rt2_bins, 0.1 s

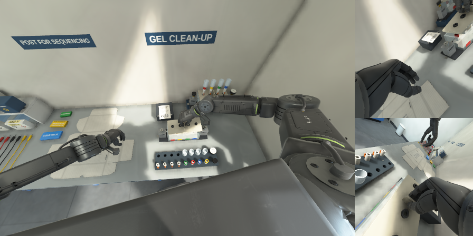R 457 -142 937, 9 0 -100, 17 98 2, 1, tips 13 32 104, 20 45 106, 4 46 105, -9 35 47, -18 35 43. L 412 197 980, 0 0 -100, -96 29 0, 12, tips 12 -27 105, 20 -52 105, 6 -51 105, -8 -34 55, -18 -33 50. Base. Head -14 56. Camera 123 -17 1531, 54 -13 -83, -24 -97 0

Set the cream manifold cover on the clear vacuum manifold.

0 128 128 127 128 128 128 255 128 128 128 128 128 128 128 128 128 128 128 128 128 128 128 128 128 128 128 128 128 215 128 128 128 128 128 128 128 128 128 128 128 128 128 128 128 128 128 128 128 128
